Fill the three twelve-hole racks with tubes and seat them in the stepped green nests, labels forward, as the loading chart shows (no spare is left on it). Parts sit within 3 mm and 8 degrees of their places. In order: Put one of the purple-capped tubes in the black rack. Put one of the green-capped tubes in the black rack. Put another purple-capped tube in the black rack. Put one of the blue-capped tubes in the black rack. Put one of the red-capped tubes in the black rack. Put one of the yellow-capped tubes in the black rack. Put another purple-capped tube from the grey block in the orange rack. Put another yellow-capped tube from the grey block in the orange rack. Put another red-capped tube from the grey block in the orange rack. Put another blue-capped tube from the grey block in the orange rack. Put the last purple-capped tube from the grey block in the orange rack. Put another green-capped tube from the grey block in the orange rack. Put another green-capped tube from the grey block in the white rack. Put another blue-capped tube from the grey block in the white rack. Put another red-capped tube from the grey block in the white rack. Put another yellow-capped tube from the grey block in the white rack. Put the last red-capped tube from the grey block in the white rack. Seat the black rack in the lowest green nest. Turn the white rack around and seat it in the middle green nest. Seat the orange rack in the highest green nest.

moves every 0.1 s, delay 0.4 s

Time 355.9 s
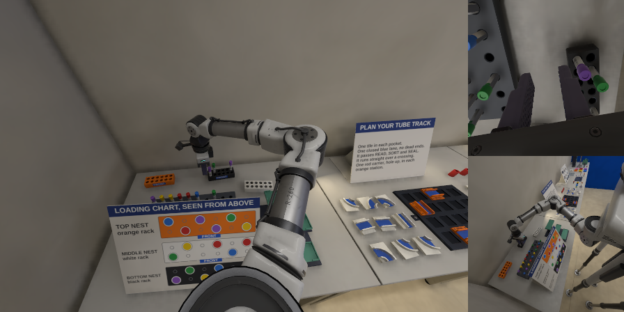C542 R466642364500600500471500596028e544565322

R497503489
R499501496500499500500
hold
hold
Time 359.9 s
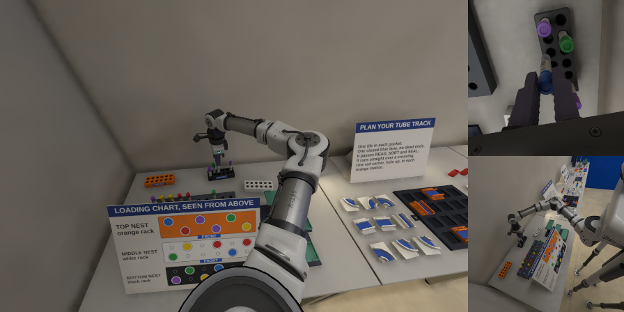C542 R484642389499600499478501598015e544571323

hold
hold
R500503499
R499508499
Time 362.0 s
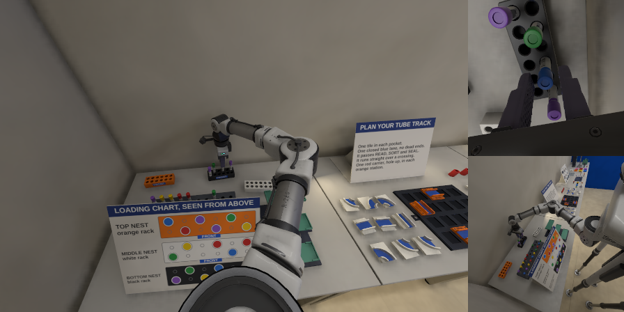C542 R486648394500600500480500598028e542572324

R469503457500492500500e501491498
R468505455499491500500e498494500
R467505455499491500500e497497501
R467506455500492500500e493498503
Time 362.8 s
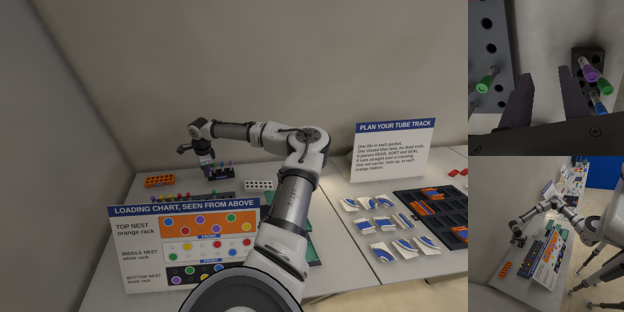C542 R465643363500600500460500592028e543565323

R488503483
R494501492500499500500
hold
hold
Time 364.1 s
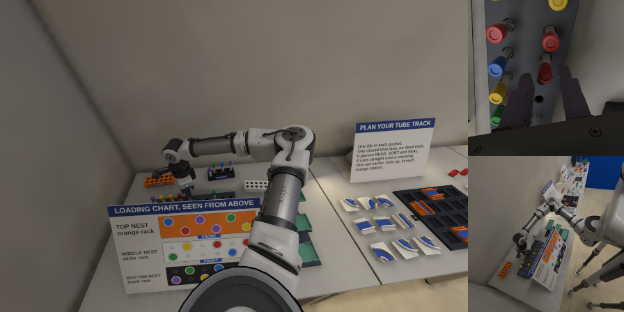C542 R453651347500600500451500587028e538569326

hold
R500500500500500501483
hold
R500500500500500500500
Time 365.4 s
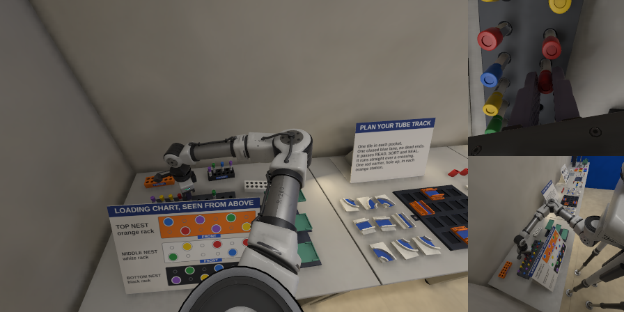C542 R453652347500600500451500587015e538569326

R516479517500504500500
R525493527500506500500
R533503534499507500500
R536509538499508500500e515508494
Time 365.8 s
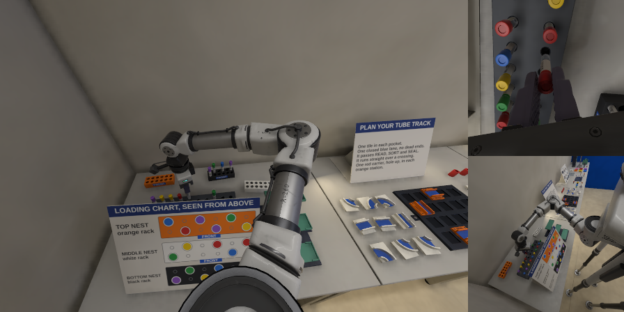C542 R455637349500600500451500587015e540561323

R537510539500509500500e513506494
R537510539501509500500
R537511539501508500500
R537511539500508500500
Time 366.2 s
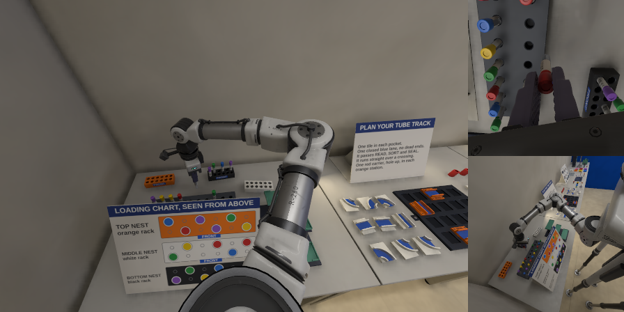C542 R465636360500600499459501591015e546563321

R535510537500508499500e502508500
R531509532501507499500e500506501
R523506525501505500500e500505501
R517505517501503500500
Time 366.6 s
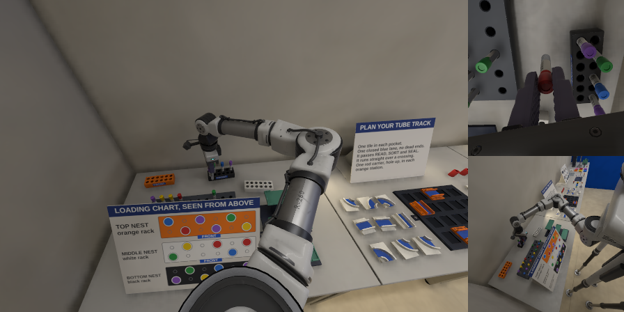C542 R480640376499600499470500595015e550567320

R510503510500502500500
hold
R500500501
hold
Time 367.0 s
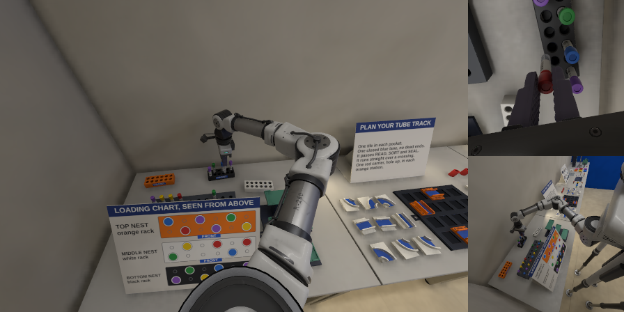C542 R492643389499600500479500598015e549570320

hold
R500503500
R499507500
R499513500
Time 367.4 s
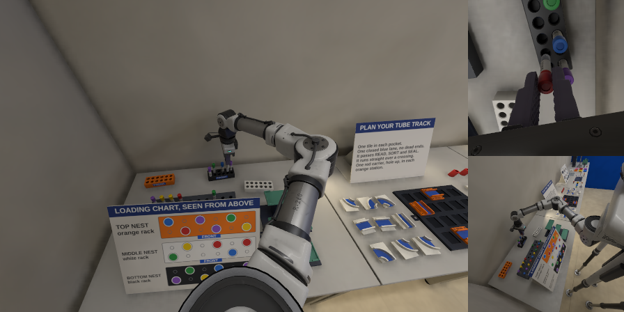C542 R494644390500600499480501598015e549571320

R499517500
R500518500
R500516500
R500511500
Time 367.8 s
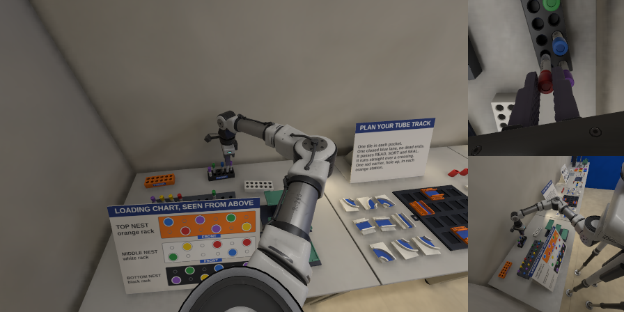C542 R493648390500600499480501598015e549572321

R500506500501500500513
hold
hold
R500500500
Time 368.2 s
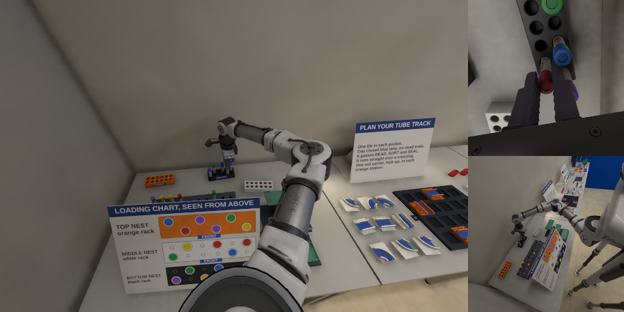C542 R493653390500600499480500598015e549576321

R500498500
R500490500e499492500
R499481499e500488499
R496471496e499483499
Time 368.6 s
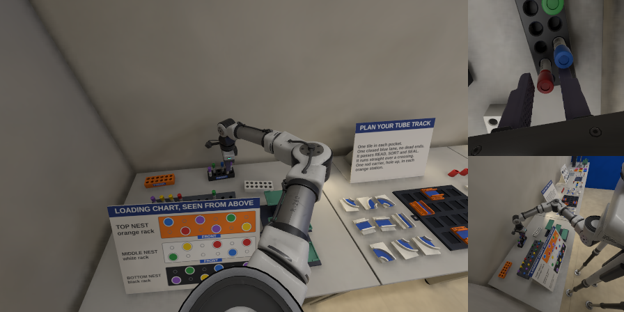C542 R493653390499600500480500598028e549576321

R491468493500499500500e499482498
R480476484500497500500e498486499
R468488475499495500500e495490501
R459498469499493500500e491493504
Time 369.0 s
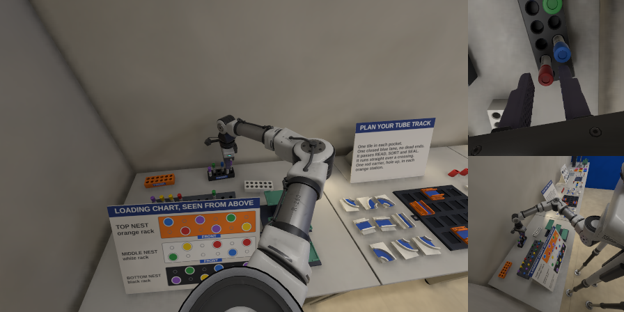C542 R492645389500600500480500598028e549571320

R455503466500493500500
R453505464500493500500
R454505464500493500500
R454505464500492500500e479498510
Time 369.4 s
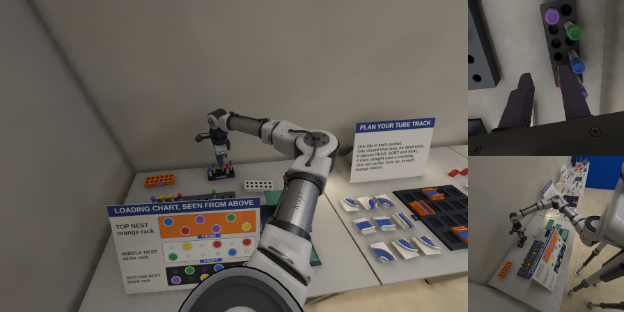C542 R481640380500600500474500596028e547566321

R454506464500492500500e475498511
R454506465500493500500e474499511
R455505465499493500500e470503512
R459505468499493500500e472501510
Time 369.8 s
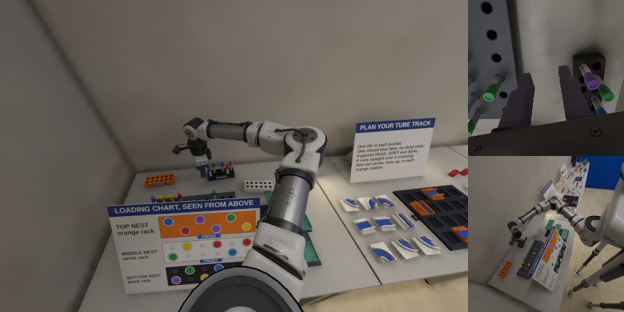C542 R460642363500600500462500593028e541566324

R465504472500494500500e475501508
R474503480500496500500
R482502487
R491501494500499501500
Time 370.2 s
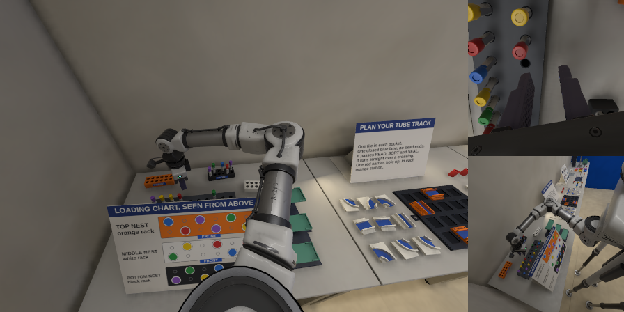C542 R444644351500600500454500589028e529566329

hold
hold
hold
R500506500
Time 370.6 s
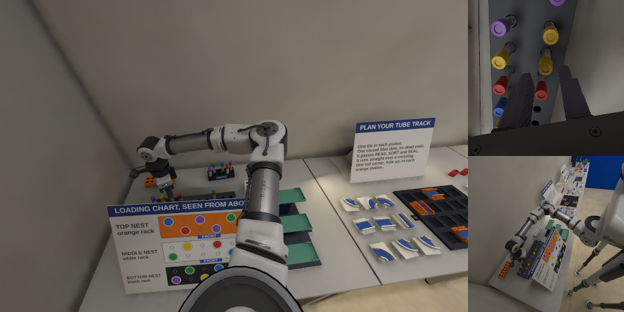C542 R435645345500600500450500587028e522567330

R500512501
R499518501
R499519500
R500514500
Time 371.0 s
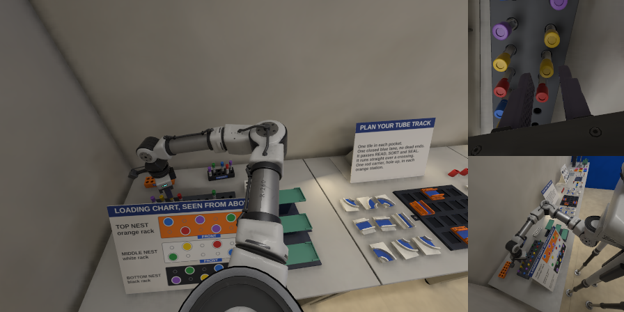C542 R435647345500600500450500587028e523567331

R500507500
hold
R500501500
R500500500500500500483
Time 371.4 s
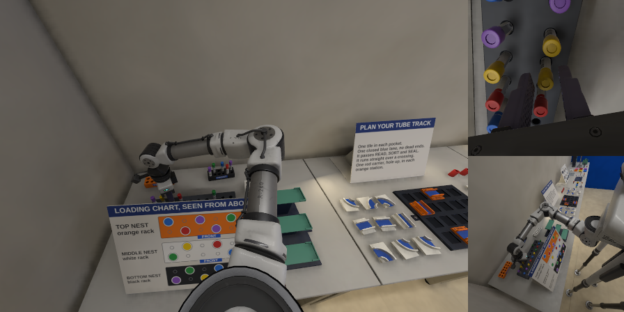C542 R435653345500600500450500587028e522572331

hold
R500500500
hold
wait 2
R500499500
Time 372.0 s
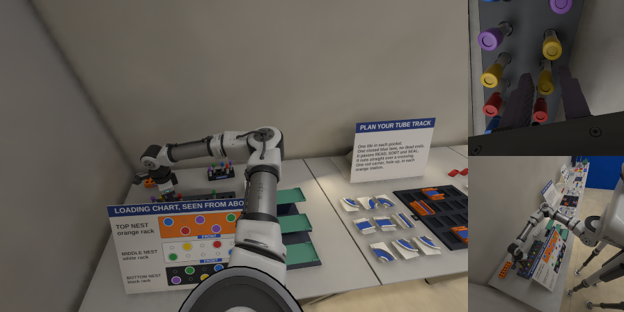C542 R435653345499600500450500587016e522572331

R500491500e500492499
R501480500e500486498
R501465501e503480496
R502456504e504479495
R507458514500502500500e507480494
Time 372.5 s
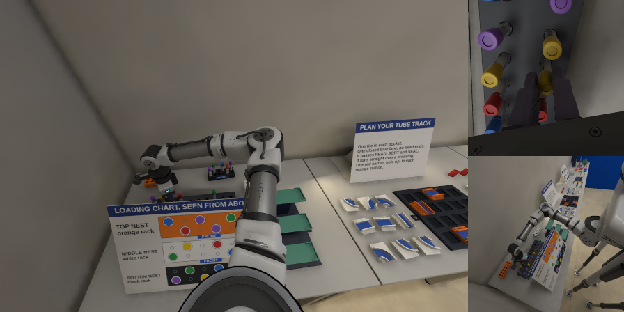C542 R435651345499600500450500587015e522571331

R514468526499504500500
R522480538499506500500
R528488545500507500500
R534491547500508499500e514498495
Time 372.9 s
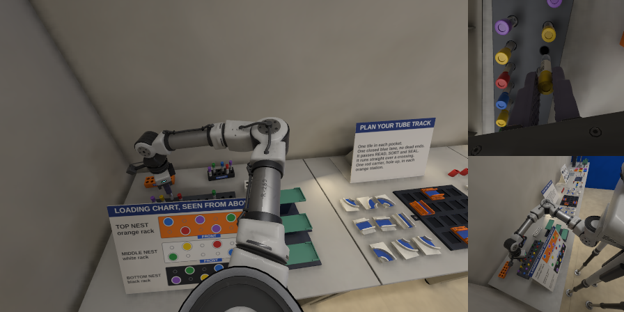C542 R436636348499600500451499587015e524563329

R538491544500508499500e515497494
R542491540501508500500e518497493
R545493536501508500500e521500492
R548493532500508500500e520499492
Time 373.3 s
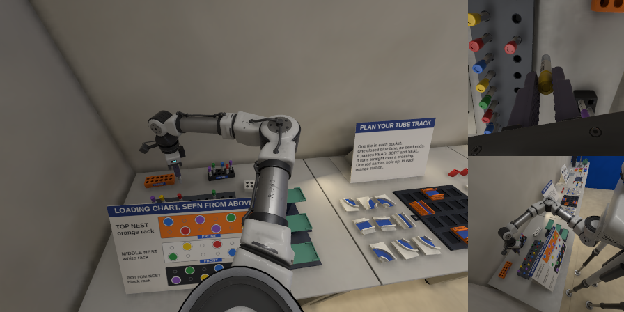C542 R447630365500600499460500592015e529562328

R547497527500508500500e519501492
R541508520500507500500e518505493
R533522514500505499500
R523533509500503499500
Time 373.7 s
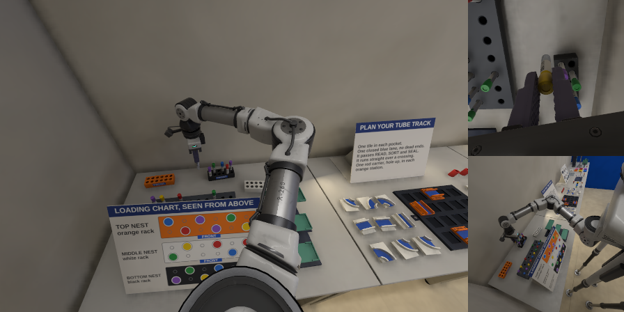C542 R466627380499600500471500596015e537562325

R515538505501502500500
R508532503
R505521502500501500500
R503510501e500502500
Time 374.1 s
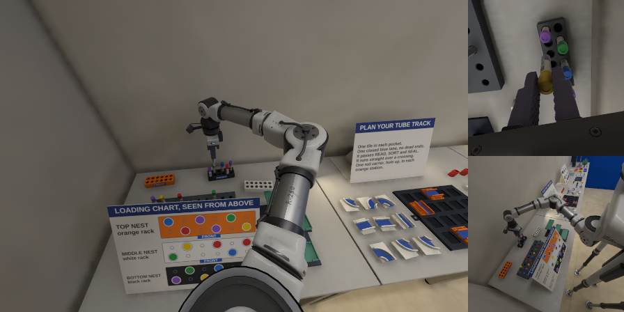C542 R481636387500600499478501598015e543566323

hold
hold
hold
R499504500
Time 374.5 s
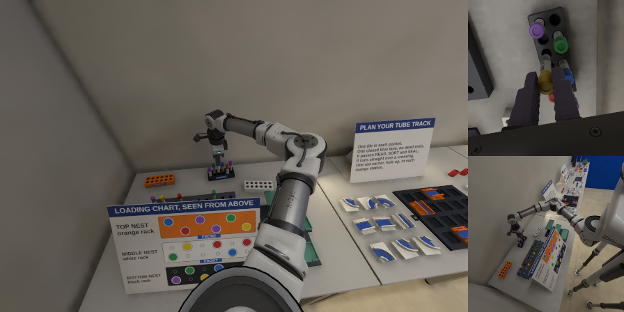C542 R483644387500600499480500598015e544571323

R498508500
R499513500
R500516501
R500518500
R499517500
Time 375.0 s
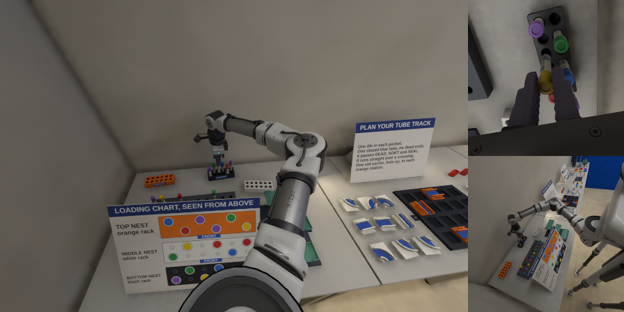C542 R482645387500600500480500598015e544571323

R499511500
R500506500500500500513
hold
hold
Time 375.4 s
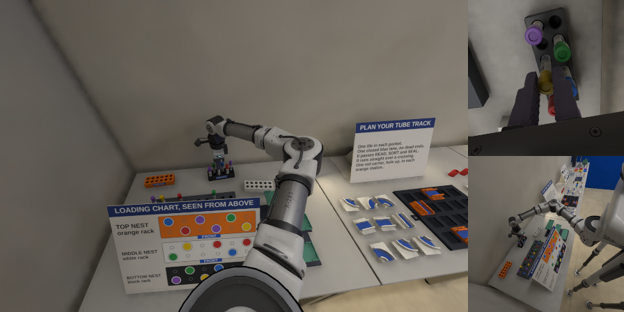C542 R482651387500600499480501598015e544575324

hold
hold
hold
R500498500
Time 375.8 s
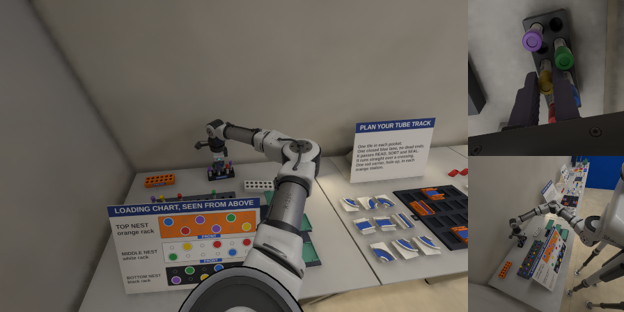C542 R482653387500600500480500598015e544576324

R500491500
R499482500e499486499
R497472498
R492467495500498500500
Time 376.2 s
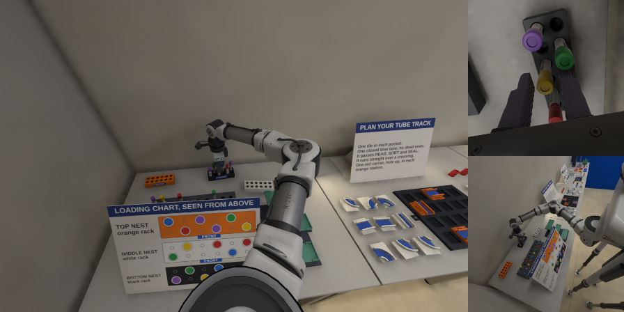C542 R482653387500600499480501598028e544576324

R483474488500496500500
R472486480500494500500
R462497474500493500500
R457502470500491500500e484496507
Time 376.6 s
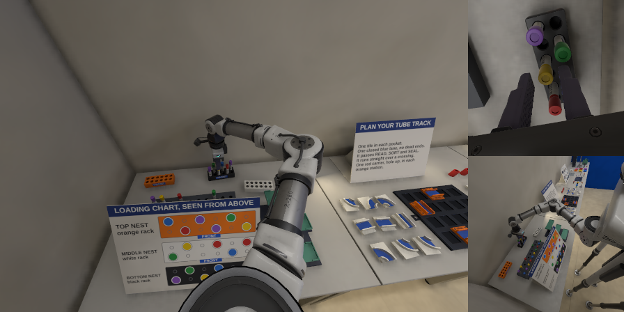C542 R481645387500600500479500598028e544570323

R455505469500491500500e479496509
R454504468500491500500
R454505468500491500500
R454505469500491500500
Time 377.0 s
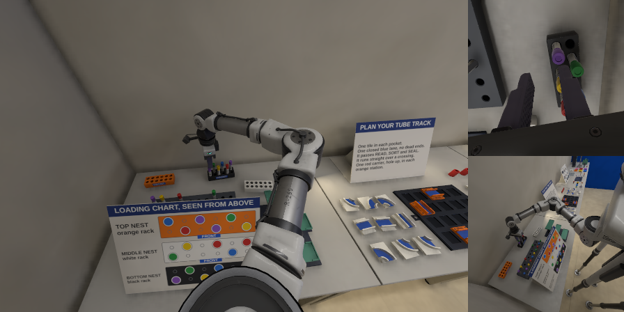C542 R467640377500600500469500595028e540568325

R455505469500491500500e472502509
R455505469500491500500e468502509
R455505468499491500500e466501508
R456505469499491500500e465503507
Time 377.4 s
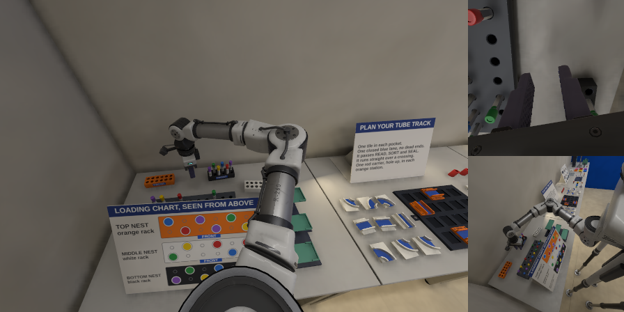C542 R450642365500600500458500591028e530568329

R460504473500492501500e468502505
R466503477500493501500
R476502483500495500500
R484502489500496500500
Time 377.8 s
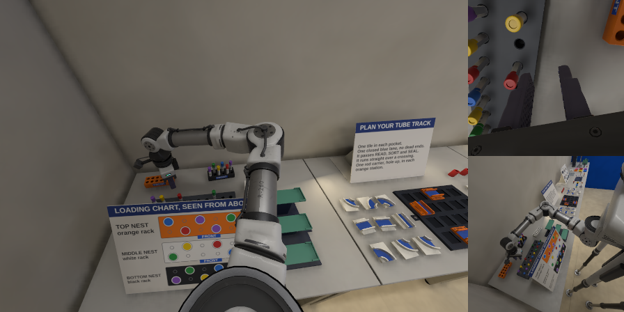C542 R429644351501600500446501584028e516569332

R492501495
R497500498
hold
hold
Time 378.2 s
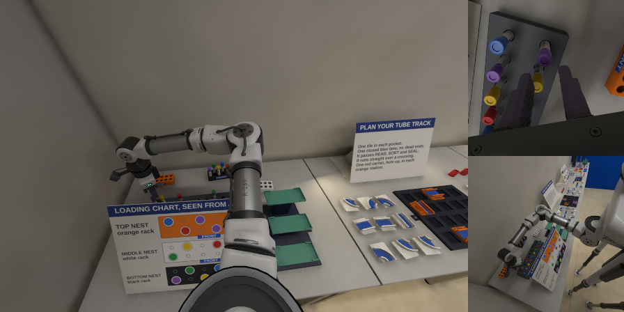C542 R418645343500600500439500579028e506570333

R500506501
R500512501
R499517501
R499518500
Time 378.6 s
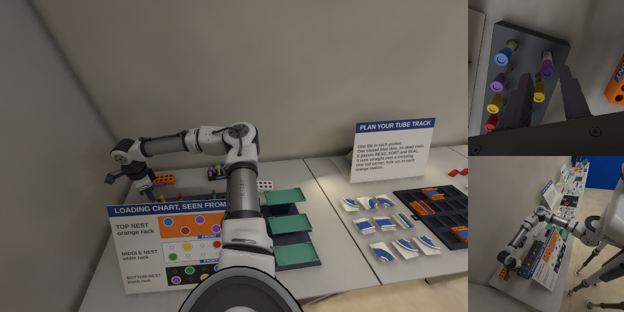C542 R417645343500600500438500579028e506570333

R500514500
R500507500
R500502500
hold
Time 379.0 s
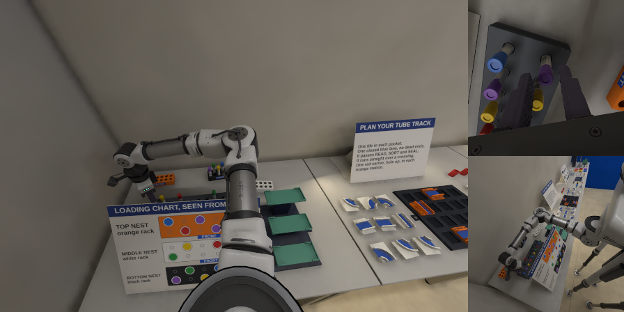C542 R417651343500600500438500579028e505574334

hold
R500500500500500500483
hold
hold
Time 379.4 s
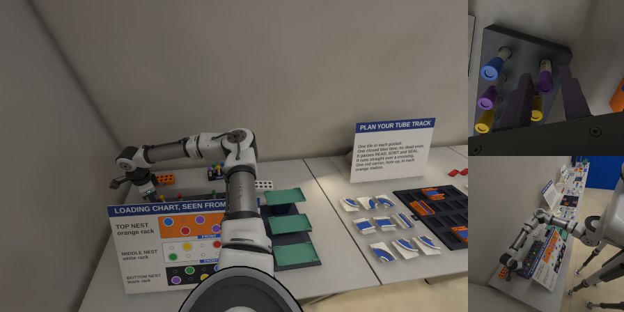C542 R417653343500600500438500579028e505575334

hold
hold
hold
R500498500
R500491500e502491499
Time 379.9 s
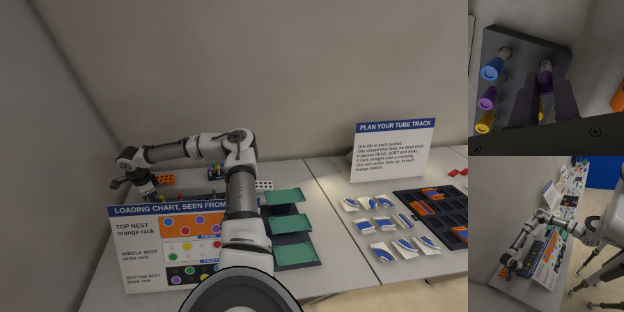C542 R417653343500600500438500579015e505575334

R500481500
R500469501500501500500
R499463504
R497467512500504500500
R493479521500508500500e490491499
R489494535500513500500e482498500
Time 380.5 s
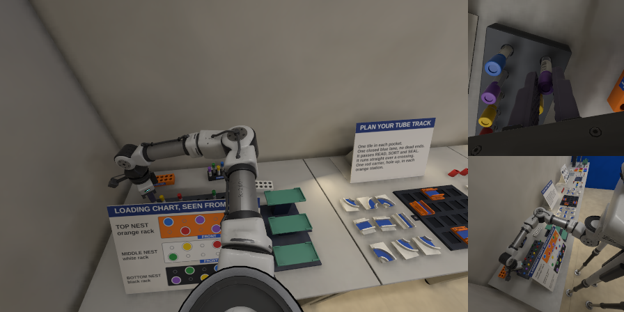C542 R417646343500600500439500579015e505571333

R485505545499516500500e474507501
R484511551500518500500
R483512551500518500500
R485512546501516500500
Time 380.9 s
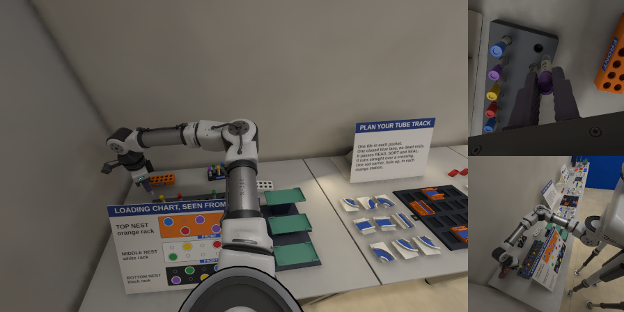C542 R415637349500600500445500584015e502567333

R487511540501514500500
R491508530501511500500
R494505520501507500500
R497503510501503500500
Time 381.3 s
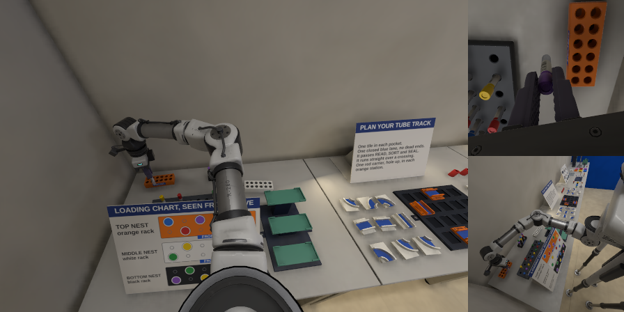C542 R409640369500600499468501595015e489574332

hold
hold
hold
Re499492499
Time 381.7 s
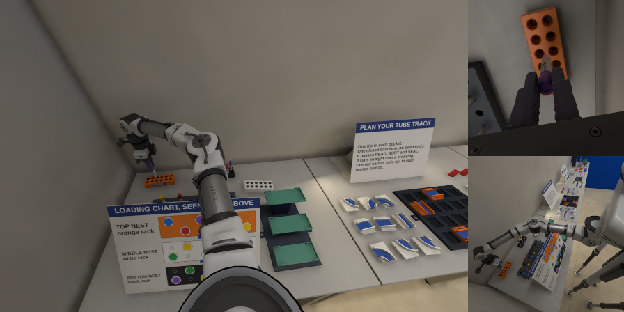C542 R405643380500600500481500598015e480577331

R499500500e495482497
Re492478496
Re493479495
R500500500e492480495
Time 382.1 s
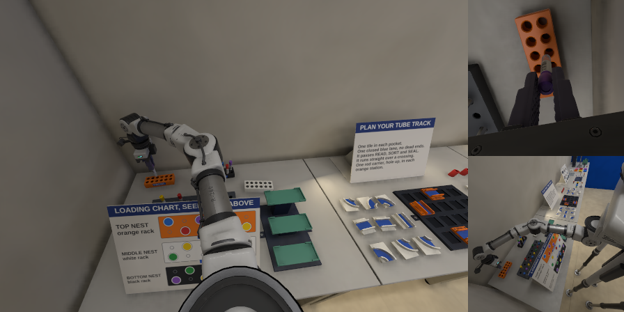C542 R405643381500600500481500598015e480576331

Re490480494
Re489481493
Re488482492
R500500500e489485492
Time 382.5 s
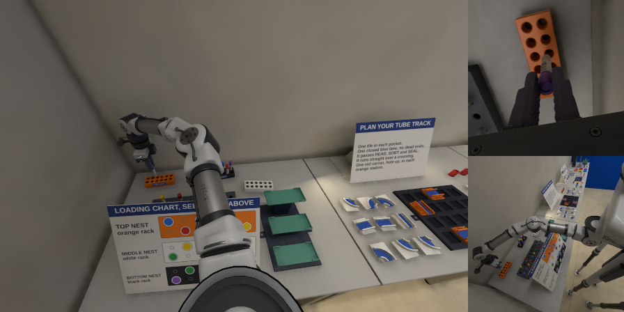C542 R405643381500600500481500598015e477568329

Re489487492
hold
hold
hold
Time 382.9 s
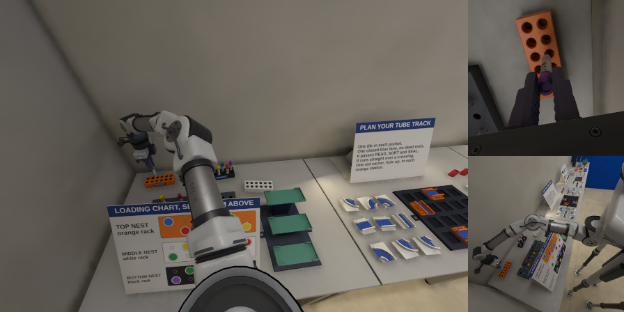C542 R405643381500600500481500598015e472560326

R501505502
R501509504
R500515504e500516505
R500517502e504517506
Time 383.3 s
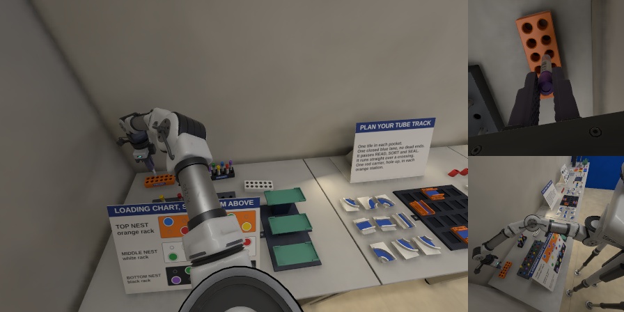C542 R405643381500600500481500598015e471558324

R500518500e505516505
R500516500e506515504
R500511500e504513504
R500506500500501500513e503509503
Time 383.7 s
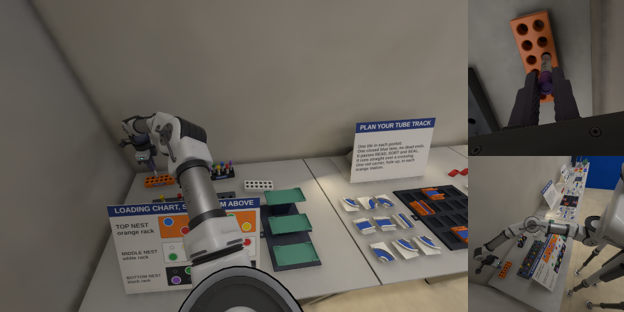C542 R405649382500600500481500598015e471564326

Re501503501
hold
hold
hold
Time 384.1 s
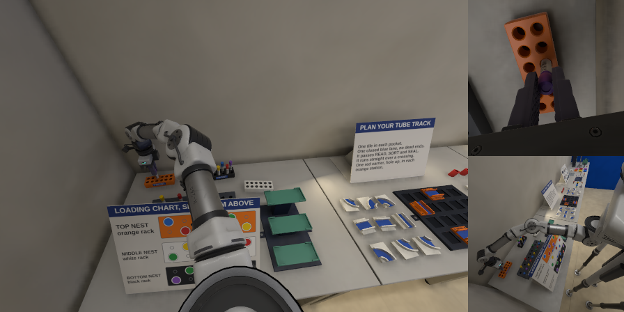C542 R405653382500600500481500598015e472569328

hold
R500498500
R500491500
R501483499e507495502
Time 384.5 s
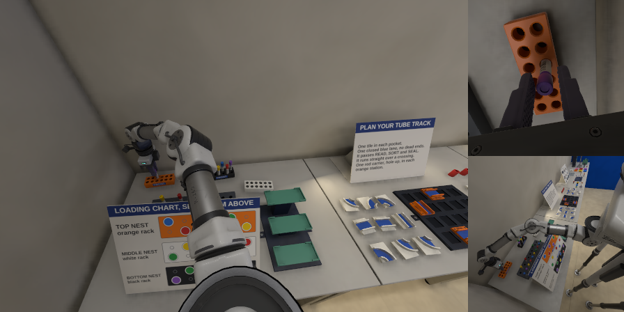C542 R405653382500600500481500598028e473569328

R503475496500499500500
R506472491
R511478481500497500500
R517489470500496500500e534478503
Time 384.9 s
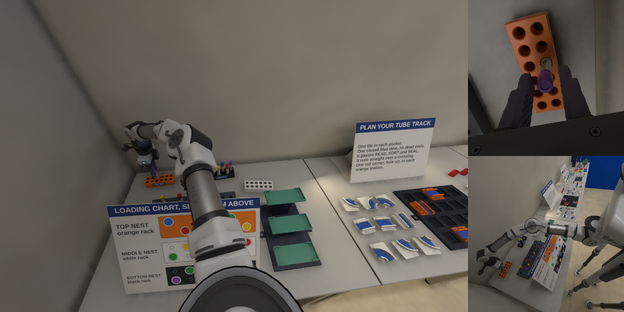C542 R405650382500600500481500598028e474568328

R522499460500495500500e540480503
R524504455500495500500
R525506454499495500500e539487500
R525507455499495500500e536493500
